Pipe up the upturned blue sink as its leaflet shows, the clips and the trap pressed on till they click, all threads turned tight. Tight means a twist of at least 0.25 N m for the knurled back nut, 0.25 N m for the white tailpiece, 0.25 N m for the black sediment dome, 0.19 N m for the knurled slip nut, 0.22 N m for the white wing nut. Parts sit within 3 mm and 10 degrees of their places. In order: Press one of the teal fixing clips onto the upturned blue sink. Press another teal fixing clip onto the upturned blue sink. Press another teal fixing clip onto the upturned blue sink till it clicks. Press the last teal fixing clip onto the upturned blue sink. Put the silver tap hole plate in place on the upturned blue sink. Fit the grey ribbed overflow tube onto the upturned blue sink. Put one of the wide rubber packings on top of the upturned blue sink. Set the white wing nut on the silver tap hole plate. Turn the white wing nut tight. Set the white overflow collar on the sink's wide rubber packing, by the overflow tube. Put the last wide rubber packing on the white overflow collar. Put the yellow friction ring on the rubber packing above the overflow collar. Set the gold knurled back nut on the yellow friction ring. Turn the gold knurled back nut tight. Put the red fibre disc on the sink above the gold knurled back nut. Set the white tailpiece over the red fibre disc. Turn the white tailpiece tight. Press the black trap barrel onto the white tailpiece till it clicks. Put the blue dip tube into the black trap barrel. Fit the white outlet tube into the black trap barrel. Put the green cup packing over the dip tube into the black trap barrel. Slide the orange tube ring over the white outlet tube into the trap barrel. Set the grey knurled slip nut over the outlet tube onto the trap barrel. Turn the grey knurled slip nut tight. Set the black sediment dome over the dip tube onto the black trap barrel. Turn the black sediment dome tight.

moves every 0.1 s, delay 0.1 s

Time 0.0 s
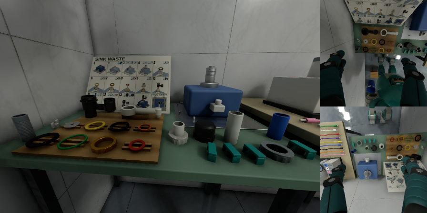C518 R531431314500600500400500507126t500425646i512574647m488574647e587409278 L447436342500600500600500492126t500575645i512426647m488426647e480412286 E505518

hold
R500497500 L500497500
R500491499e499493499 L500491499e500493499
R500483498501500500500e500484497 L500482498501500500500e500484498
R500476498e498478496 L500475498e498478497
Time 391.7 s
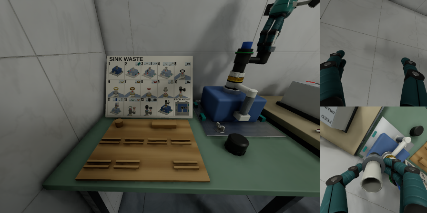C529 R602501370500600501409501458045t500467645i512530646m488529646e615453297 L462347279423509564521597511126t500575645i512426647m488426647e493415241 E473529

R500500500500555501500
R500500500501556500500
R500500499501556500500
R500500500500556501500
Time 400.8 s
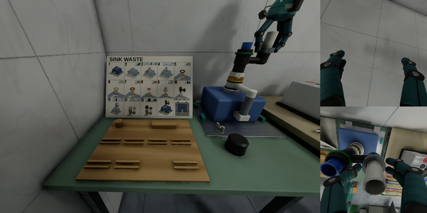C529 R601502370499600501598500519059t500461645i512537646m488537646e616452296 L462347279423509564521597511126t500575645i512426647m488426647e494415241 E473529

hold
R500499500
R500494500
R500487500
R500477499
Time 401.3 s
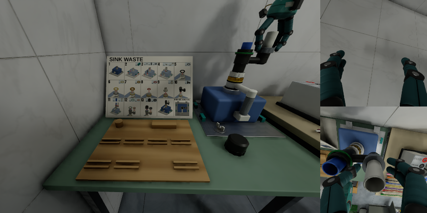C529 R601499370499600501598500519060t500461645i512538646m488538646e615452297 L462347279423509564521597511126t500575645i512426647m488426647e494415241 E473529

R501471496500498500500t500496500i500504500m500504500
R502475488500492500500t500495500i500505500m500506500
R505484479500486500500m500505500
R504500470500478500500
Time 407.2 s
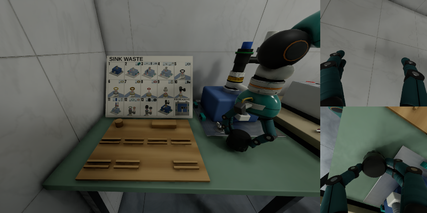C529 R560558312500600500452500588048t500467645i512533646m488532646e620458293 L462347279423509564521597511126t500575645i512426647m488426647e493415241 E473529

R501455502500497500500
R502455505500491500500
R503458510499484500500
R505462515499477500500
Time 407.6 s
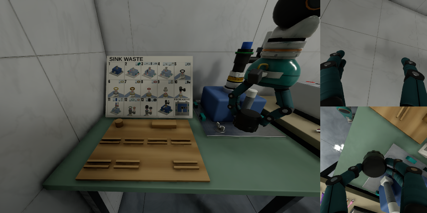C529 R561538314500600500440500580048t500467645i512533646m488532646e621445287 L462347279423509564521597511126t500575645i512426647m488426647e493415241 E473529

R507466519499472500500
R508468520499469500500
R508468521500467501500
R507468521500467501500
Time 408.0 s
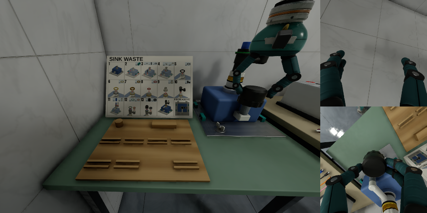C529 R564524323499600500411500546048t500467645i512533646m488532646e622439282 L462347279423509564521597511126t500575645i512426647m488426647e493415241 E473529

R507468521500467500500
R508468521500467500500
R508468521500467500500
R508468521500467500500
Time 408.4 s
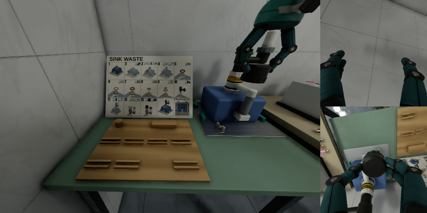C529 R567510332499600500400499498048t500468645i512533646m488532646e622438281 L462347279423509564521597511126t500575645i512426647m488426647e493415241 E473529

R507468521500467500500
R508468521500468500500
R508468521500468500500
R507468521500467500500
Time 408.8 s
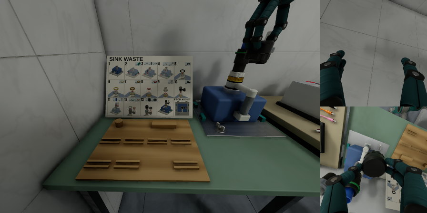C529 R571495341499600500412499452048t500468645i512533646m488532646e621441285 L462347279423509564521597511126t500575645i512426647m488426647e493415241 E473529

R507469521501467500500
R508473523501467500500
R510478525500467500500e489509519
R511487529500467500500
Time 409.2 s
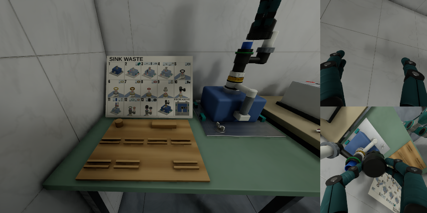C529 R574483351498600499446498416048t500468645i512533646m488532646e617445292 L462347279423509564521597511126t500575645i512426647m488426647e493415241 E473529

R511495531501468500500
R511501530501471500500
R510503527501475500500
R507503520501481500500
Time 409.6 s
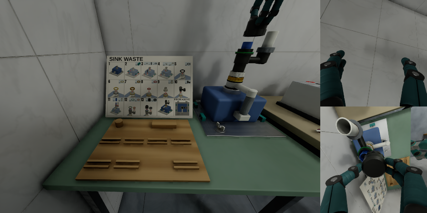C529 R579483364497600499487499401048t500468645i512533646m488532646e611449301 L462347279423509564521597511126t500575645i512426647m488426647e493415241 E473529

R505502513501488499500
R503501506501494499500
hold
hold
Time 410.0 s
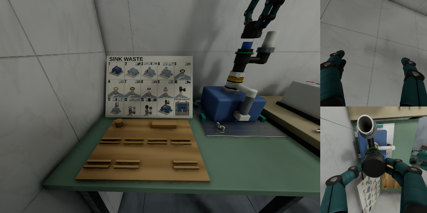C529 R580483368498600500498500400048t500468645i512533646m488532646e609450303 L462347279423509564521597511126t500575645i512426647m488426647e493415241 E473529

R500500500
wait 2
R500501500
R500503500
R500505500
R500506501
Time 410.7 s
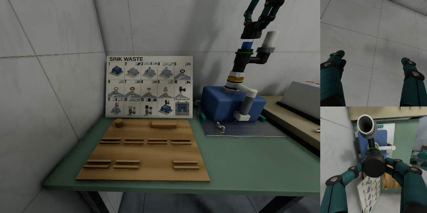C529 R580484368498600500498500400048t500468645i512533646m488532646e609451303 L462347279423509564521597511126t500575645i512426647m488426647e493415241 E473529

R500506501
R500505501501500501500
R500505500
R500505500
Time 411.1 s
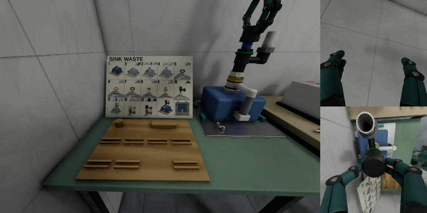C529 R580487368498600501498501400048t500468645i512533646m488532646e610451302 L462347279423509564521597511126t500575645i512426647m488426647e493415241 E473529

R500506500
R500506500
R500506500501500500500
R500505501
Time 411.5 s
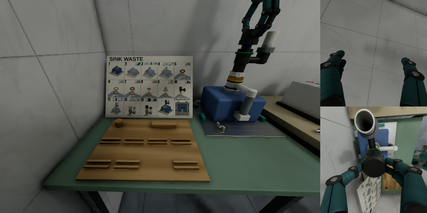C529 R580489368497600501498501400048t500468645i512533646m488532646e611451301 L462347279423509564521597511126t500575645i512426647m488426647e493415241 E473529

R501505501
R500506500
R500506500
R500505500
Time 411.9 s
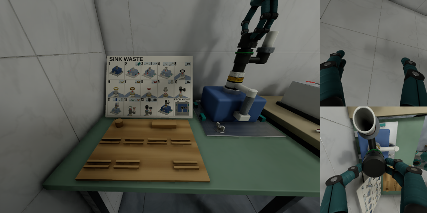C529 R580492369497600502498502400048t500468645i512533646m488532646e611452301 L462347279423509564521597511126t500575645i512426647m488426647e493415241 E473529

R500503500
R500502500
hold
R500500500
hold
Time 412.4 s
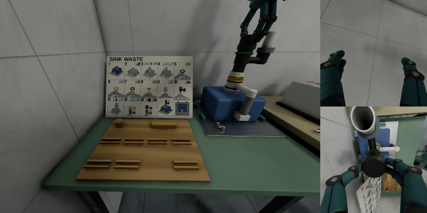C529 R580493369497600502498502400048t500467645i512533646m488532646e611452301 L462347279423509564521597511126t500575645i512426647m488426647e493415241 E473529

hold
hold
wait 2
R500501500499524500500
R500501499499547500500
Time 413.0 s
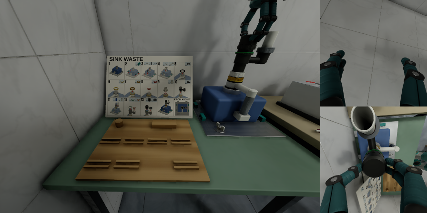C529 R580493369497600501484501401048t500467645i512533646m488532646e611452301 L462347279423509564521597511126t500575645i512426647m488426647e493415241 E473529

R500501499499556501500
R500501499499556501500
R500501499499557501500
R499502500499557501500
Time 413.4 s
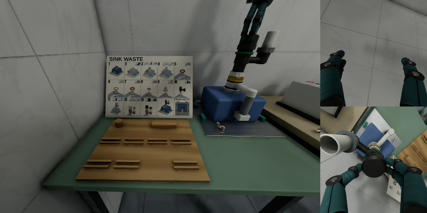C529 R580493368498600502416499446048t500467645i512533646m488532646e612452301 L462347279423509564521597511126t500575645i512426647m488426647e493415241 E473529

R499501500499557501500
R499501500498557501500e499498499
R500501500498556501500
R499501500499557501500
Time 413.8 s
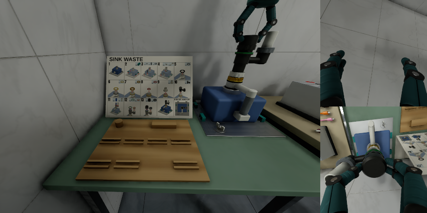C529 R580493368498600501404498527048t500467645i512533646m488532646e611452301 L462347279423509564521597511126t500575645i512426647m488426647e494415241 E473529

R499501501499557501500
R499501501499557501500
R499501501499557500500
R499501502499557500500
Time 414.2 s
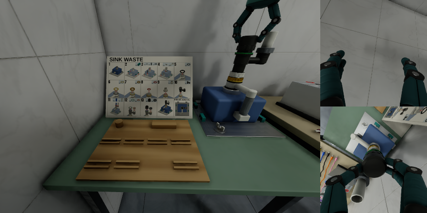C529 R580494368498600501458499591048t500467645i512533646m488532646e611452301 L462347279423509564521597511126t500575645i512426647m488426647e494415241 E473529

R499501502499557500500e499498501
R499501502500557500500
R499501502500556500500
R499501501500557500500
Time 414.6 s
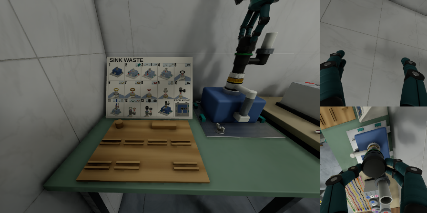C529 R580494368499600500540500592048t500467645i512533646m488532646e610453302 L462348279423509564521597511126t500575645i512426647m488426647e494416241 E473529

R500501501500557500500
R500501501500556500500
R500501501500556500500
R500501501500557499500e499497500 Le500500499
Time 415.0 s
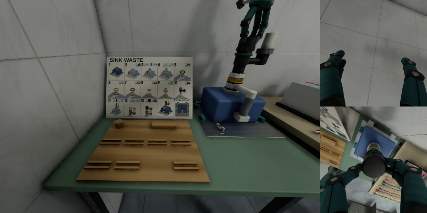C529 R580494368499600500595501531048t500467645i512533646m488532646e610453302 L462348279423509564521597511126t500575645i512426647m488426647e494416241 E473529

R501501501500557499500
R501501501500557500500
R501501500500557500500
R501501500500553500500
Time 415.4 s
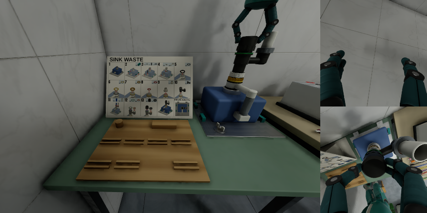C529 R580494369499600500586501448048t500467645i512533646m488532646e610452302 L462347279423509564521597511126t500575645i512426647m488426647e494416241 E473529

R501501500500533500500
hold
R501501500499502500500
hold
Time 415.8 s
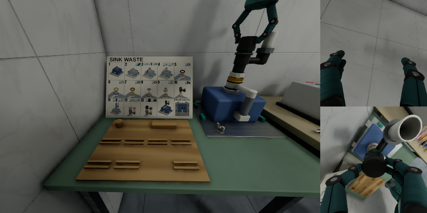C529 R580494369499600500567501426048t500467645i512533646m488532646e610452302 L462347279423509564521597511126t500575645i512426647m488426647e494416241 E473529

hold
Rt500510498i500492499m500492499
Rt500503500i500497500m500497500
R500500500t500499500i500501500m500501500
Rt500498500i500502500m500502500
Rt500497500i500503500m500503500
Ri500503500m500503500
hold
Rt500498500i500501500
R500500500501496500500
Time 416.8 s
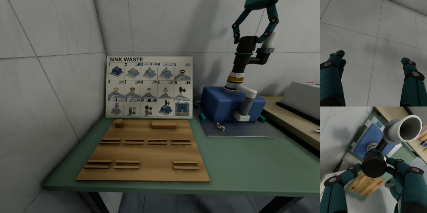C529 R580494369499600500567500426056t500463645i512537646m488536646e610452302 L462347279423509564521597511126t500575645i512426647m488426647e494416241 E473529

R500500500501477500500
R501500500500457500500
R500500500500447500500
R500500500500445500500e500499501
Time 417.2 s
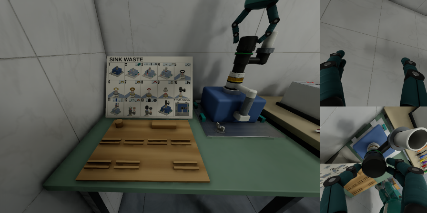C529 R580494369499600500592501461058t500462645i512537646m488536646e610452302 L462347279423509564521597511126t500575645i512426647m488426647e494416241 E473529

R500500500500444500500
R500500500500444500500
R500501500500445500500
R500500500501445500500
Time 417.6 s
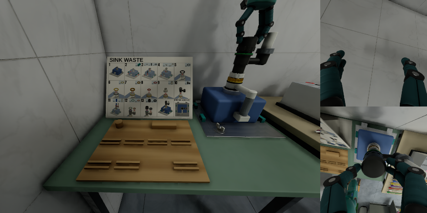C529 R580494369499600500591501542058t500462645i512537646m488536646e610453302 L462348279423509564521597511126t500575645i512426647m488426647e494416241 E473529

R500500500501445500500
R500500500500445500500e500498500
R500500500500444500500
R500500500500444500500
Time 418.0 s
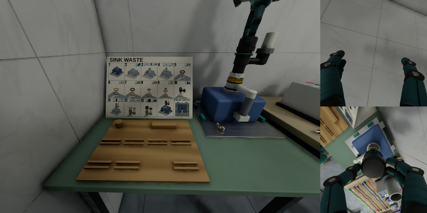C529 R580494369499600500530500595058t500462645i512537646m488536646e610452302 L462348279423509564521597511126t500575645i512426647m488426647e494416241 E473529

R500501500500445500500
R500500500500445500500
R500500500500444500500
R500500500500444500500
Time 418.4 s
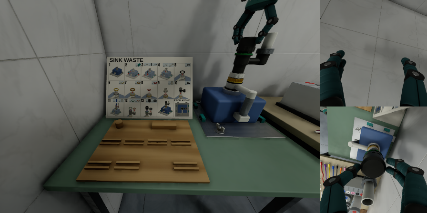C529 R580495369499600500450499587058t500462645i512537646m488536646e610453302 L462348279423509564521597511126t500575645i512426647m488426647e494416241 E473529

R500500500500444500500
R500500500500445500500e500498500
R500500500500445500500
R500499500500444500500
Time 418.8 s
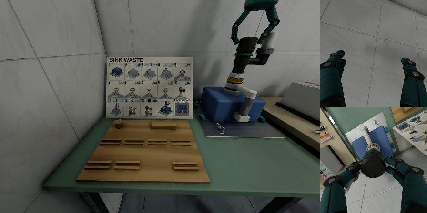C529 R580495369499600500402499522058t500462645i512537646m488536646e610453302 L462348279423509564521597511126t500575645i512426647m488426647e494416241 E473529

R500500500500444500500
R500500500500445500500
R500500500500445500500
R500501500500445500500
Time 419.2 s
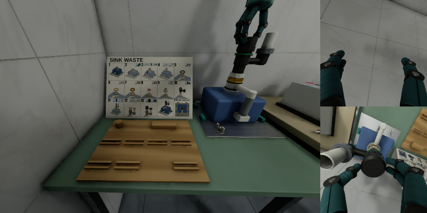C529 R580494369499600500418499442058t500462645i512537646m488536646e610454302 L462348279423509564521597511126t500575645i512426647m488426647e494416241 E473529

R500500500501444500500e501498499
R500500500501448500500t500504500i500496500m500496500
R500499500500468500500t500505500i500495500m500495500
R500501500500488500500t500505500i500495500m500495500
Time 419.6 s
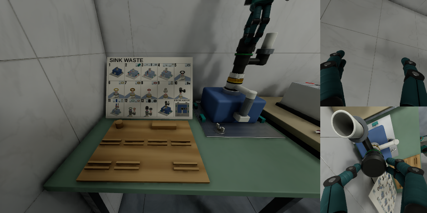C529 R580495368499600500481500402054t500464645i512535646m488535646e610454302 L462348279423509564521597511126t500575645i512426647m488426647e494416241 E473529

Rt500499500i500495500m500495500
Rt500503500i500498500m500498500
Rt500508498i500495499m500495499
Rt500514497i500492498m500492498
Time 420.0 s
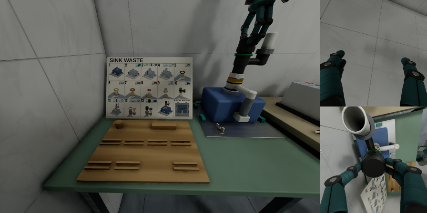C529 R580495368499600500486500401051t500464646i512533647m488532647e611454302 L462348279423509564521597511126t500575645i512426647m488426647e494417241 E473529

Rt500514497i500490498m500490498
R500500500500504500500t500514497i500489498
R500500500500523500500m500490498
R500500500500544500500
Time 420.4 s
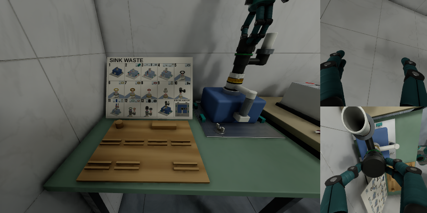C529 R580495369499600500479500402049t500466645i512532646m488532646e610454302 L462348279423509564521597511126t500575645i512426647m488426647e494416241 E473529

R500500500499554500500
R500500500499555500500
R500500500500555500500e501497499
R500500500500556500500
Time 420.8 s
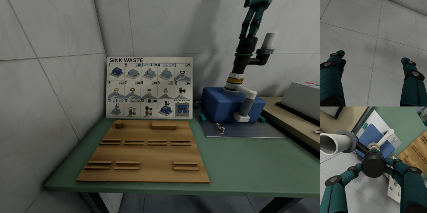C529 R580495369499600500416499445049t500466645i512532646m488532646e610454302 L462348279423509564521597511126t500575645i512426647m488426647e494416241 E473529

R499500500500556500500
R499500500500555500500
R499500500500555500500
R499500500500556500500
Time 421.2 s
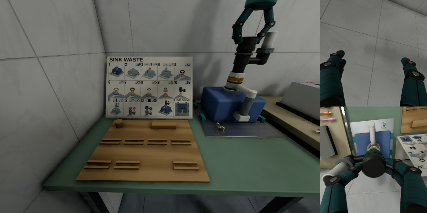C529 R580495369499600500403499525049t500466645i512532646m488532646e610453302 L462348279423509564521597511126t500575645i512426647m488426647e494416241 E473529

R499500500500556500500e501497499
R500500500500556500500
R500500500500556500500
R499500500500555500500
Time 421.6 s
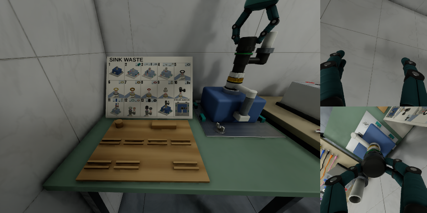C529 R580495368499600500454500589049t500466645i512532646m488532646e610453302 L462348279423509564521597511126t500575645i512426647m488426647e494416241 E473529

R499500501500555500500
R500500501500556500500
R500500501500556500500
R500500501501556500500e501496498 Le500500499
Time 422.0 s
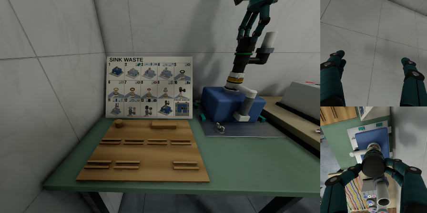C529 R580495368499600499535501594049t500466645i512532646m488532646e610453302 L462348279423509564521597511126t500575645i512426647m488426647e494416241 E473529

R500500501501555500500
R500500501500556500500
R500500501500556500500
R500500501500555500500
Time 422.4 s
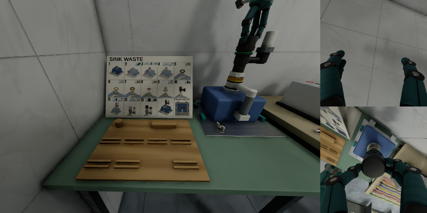C529 R580494369499600500593501538049t500466645i512532646m488532646e610452302 L462347279423509564521597511126t500575645i512426647m488426647e494415241 E473529

R500500500500556500500
R500500500500556499500
R501500501500556499500
R501500501500552500500e499497499
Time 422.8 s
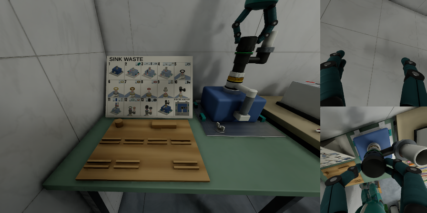C529 R580494369499600500590501457049t500466645i512532646m488532646e610452302 L462347279423509564521597511126t500575645i512426647m488426647e494415241 E473529

R501500500500532500500
R500500500500512500500
R500500500
hold
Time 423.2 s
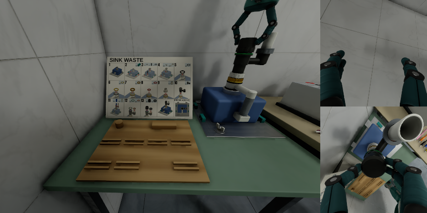C529 R580495369499600500566501425049t500466645i512532646m488532646e610452301 L462348279423509564521597511126t500575645i512426647m488426647e494416241 E473529

Rt500510498i500492499m500492499
Rt500504500i500497500m500497500
Rt500499500i500501500m500501500
Rt500498500i500502500m500502500
Rt500497500i500503500m500503500
Ri500503500m500503500
hold
Rm500502500
R500500500500496500500
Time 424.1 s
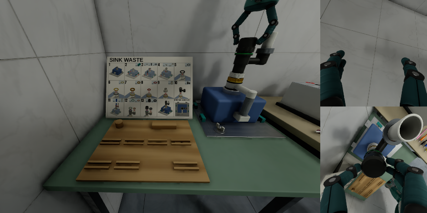C529 R580495369499600500567501425057t500462646i512536647m488536647e611452301 L462348279423509564521597511126t500575645i512426647m488426647e494416241 E473529

R500500500500477500500
R500500500500456500500
R500500500500447500500
R500500500500445500500
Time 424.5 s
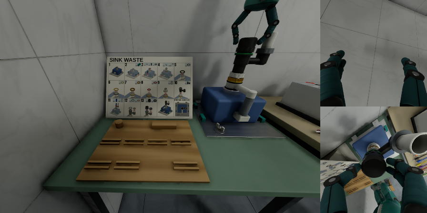C529 R580495369499600500596501471057t500462646i512536647m488536647e610452302 L462348279423509564521597511126t500575645i512426647m488426647e494416241 E473529

R500500500500445500500
R500500500500444500500
R500501500500444500500e500498499 Le500500499
R500500500500445500500
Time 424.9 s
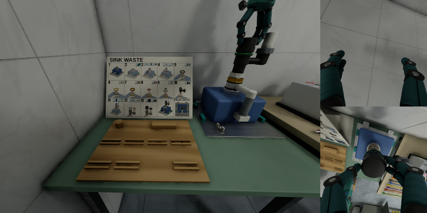C529 R580495369499600500586501551057t500462646i512536647m488537647e610453302 L462348279423509564521597511126t500575645i512426647m488426647e494416240 E473529

R500499500500445500500
R500499500500445500500
R500501500500444500500
R500500500500444501500
